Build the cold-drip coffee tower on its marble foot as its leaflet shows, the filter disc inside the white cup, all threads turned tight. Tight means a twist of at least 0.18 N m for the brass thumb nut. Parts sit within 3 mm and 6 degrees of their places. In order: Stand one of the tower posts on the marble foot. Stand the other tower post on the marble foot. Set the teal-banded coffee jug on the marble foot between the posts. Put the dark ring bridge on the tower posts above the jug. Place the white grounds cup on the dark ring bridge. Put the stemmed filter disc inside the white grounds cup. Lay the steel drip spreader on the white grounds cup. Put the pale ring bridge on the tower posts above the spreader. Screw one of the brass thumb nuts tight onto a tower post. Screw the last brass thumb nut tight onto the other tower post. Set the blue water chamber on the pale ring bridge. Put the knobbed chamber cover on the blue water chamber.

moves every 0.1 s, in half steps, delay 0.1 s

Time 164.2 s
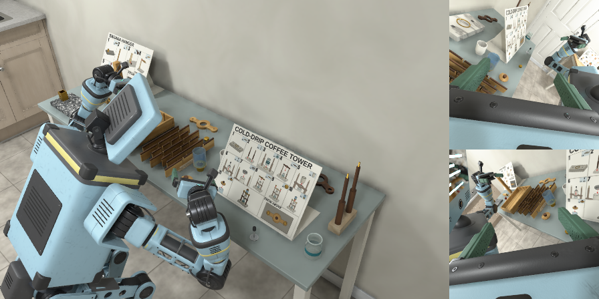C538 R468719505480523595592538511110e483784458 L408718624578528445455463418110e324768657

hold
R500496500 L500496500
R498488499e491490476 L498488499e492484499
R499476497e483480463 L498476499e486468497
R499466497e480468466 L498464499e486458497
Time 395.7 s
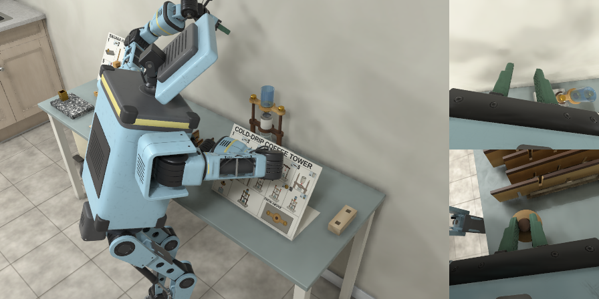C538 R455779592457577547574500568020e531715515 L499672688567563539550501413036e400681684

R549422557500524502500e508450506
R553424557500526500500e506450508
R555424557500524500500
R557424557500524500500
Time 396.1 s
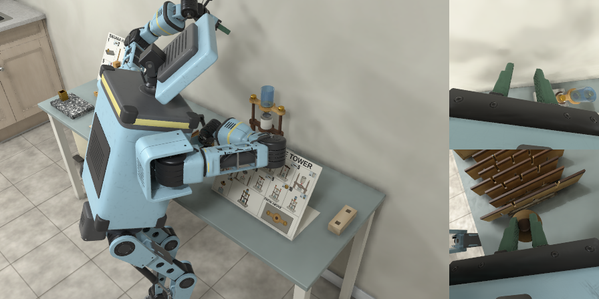C538 R466762604466577554585500553020e533704517 L499672688567563539550501413036e400681684

R557422555502526500500
R557422551502528500500
R559422547502528500500e498450506
R560420545502528500500
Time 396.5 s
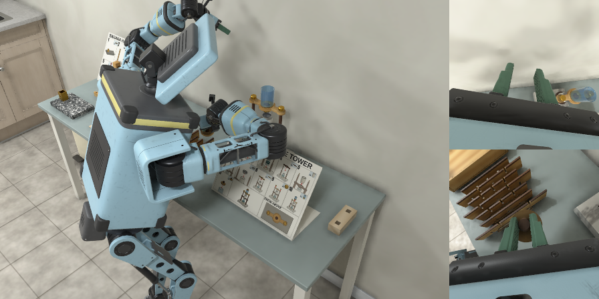C538 R479745616477576560594500535020e533694518 L499672688567563539550501413036e400681684

R562418541502528500500
R564420538502528500500
R570420536502528500500
R574426534502528500500
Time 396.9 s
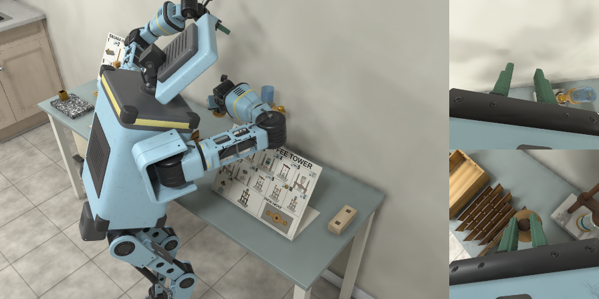C538 R493727624490575565599501514020e532684519 L499672688567563539550501413036e400681684

R576430530500526498500e490454503
R581432528500526498500
R583434527500526500500
R587438525498526500500
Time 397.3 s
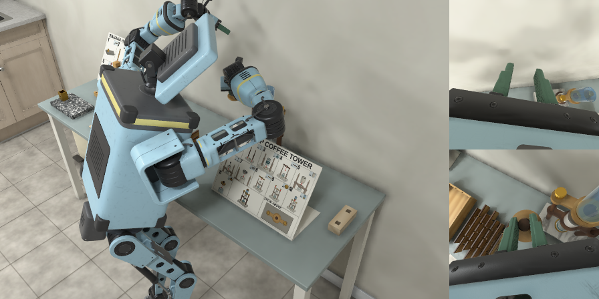C538 R511712630503575565600501494020e529676520 L499672688567563539550501413036e400681684

R581442522498522500500
R571450520498518500500
R557462515498516498500
R540474510500512498500
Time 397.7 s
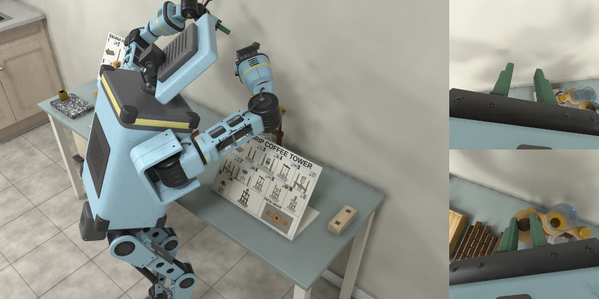C538 R527701634513577563598500480020e526671524 L499672688567563539550501413036e400681684

R524486505
R510494503500502500500
hold
hold
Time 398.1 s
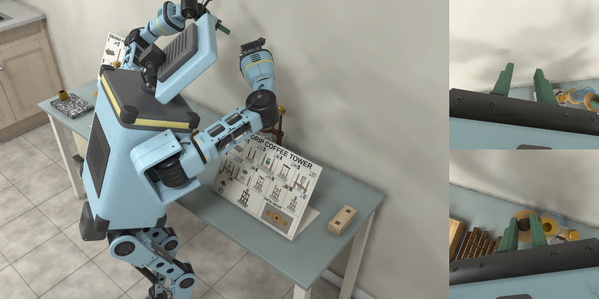C538 R530699635515577562597500477020e525671525 L499672688567563539550501413036e400681684

hold
R518502495
R539504490
R553508487
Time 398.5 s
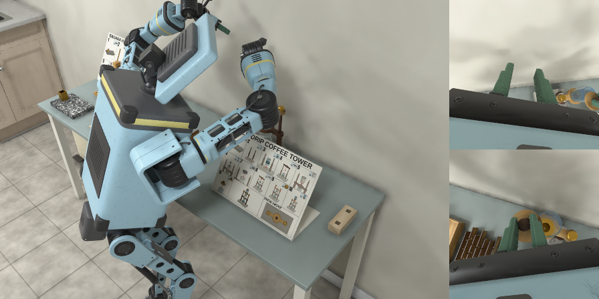C538 R534699634515577562597500477020e526672524 L499672688567563539550501413036e400681684

R553512487
R536520492
R516528497
R504526498
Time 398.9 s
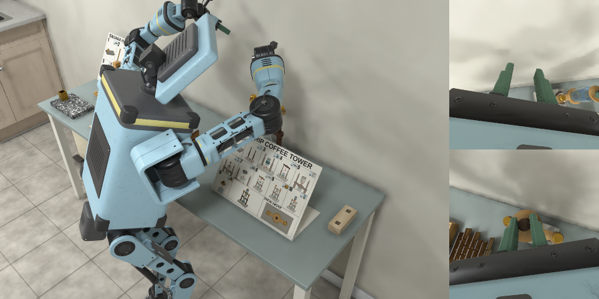C538 R542704632515577562597500477020e528675522 L499672688567563539550501413036e400681684

R500518500
R500508500
hold
hold
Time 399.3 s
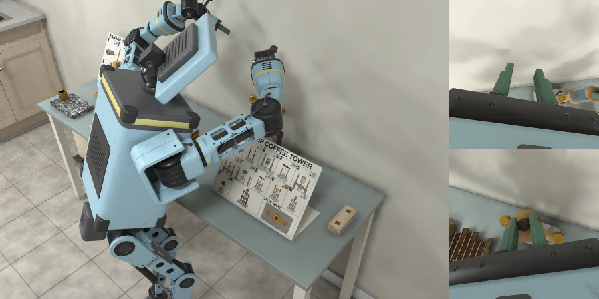C538 R542706632515577562597500477020e529677522 L499672688567563539550501413036e400681684

hold
R500504500
R500508500
R500510500
R500510500
R500510500
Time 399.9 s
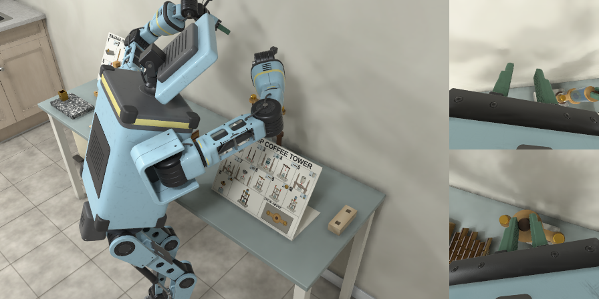C538 R542708632515577562597500477020e529678522 L499672688567563539550501413036e400681684

R500508500
hold
hold
R502504500500500500518
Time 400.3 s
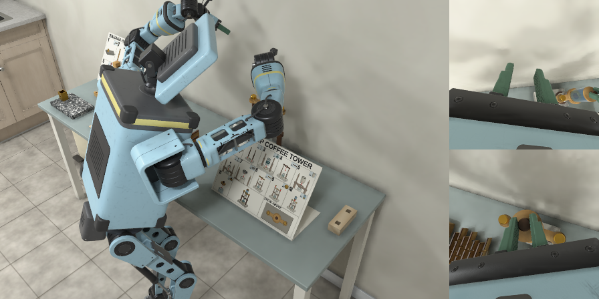C538 R542709632515577562597500477020e529678522 L499672688567563539550501413036e400681684

hold
hold
hold
R498488492
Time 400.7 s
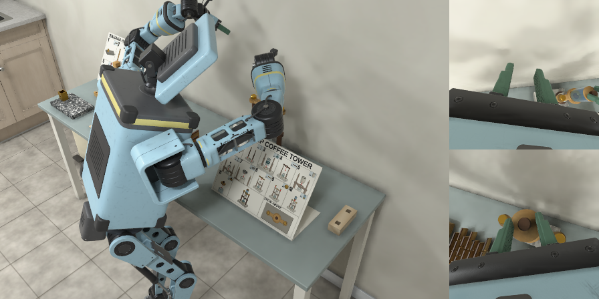C538 R542709632515577563597500477038e529678522 L499672688567563539550501413036e400681684

R495468478
R490446461
R487432449502500500500
R485438439508500498500
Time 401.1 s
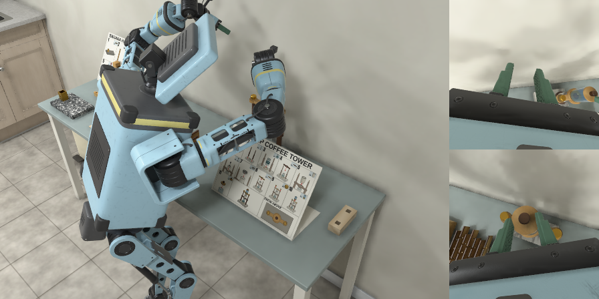C538 R540701626515576563597500477038e531673514 L499672688567563539550501413036e400681684

R484466433512500497500e519482415
R487486439512500499500
R492492456510500499500
R495498476
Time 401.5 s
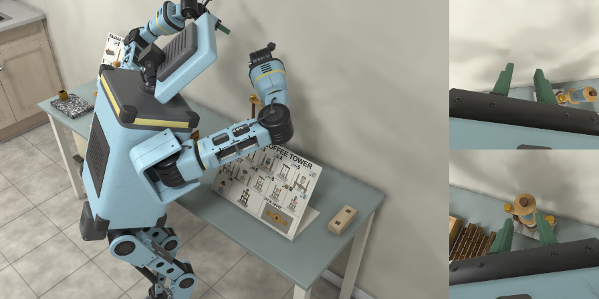C538 R537693613516570569597500476038e534671499 L499672687567563539550501413036e400680684

R496498492
hold
hold
hold
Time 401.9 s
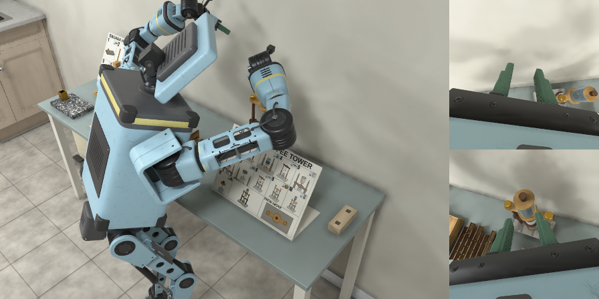C538 R537693611517570570597500477038e534671497 L499672688567563539550501413036e400680684

hold
hold
hold
hold
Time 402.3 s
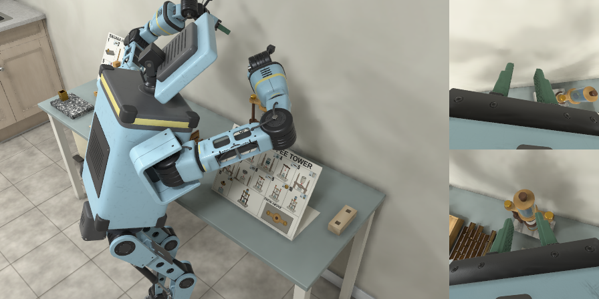C538 R537693611517570570597500477038e534671497 L499672688567563539550501413036e400680684

hold
hold
hold
hold
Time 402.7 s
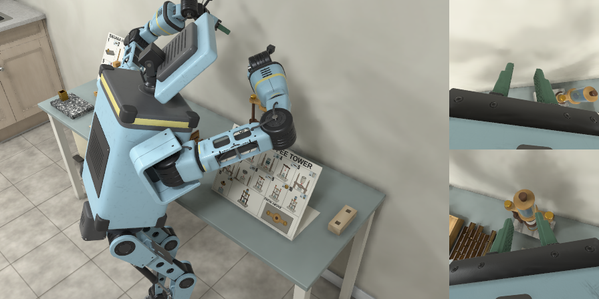C538 R537693611517570570597500477038e534671497 L499672688567563539550501413036e400680684

done
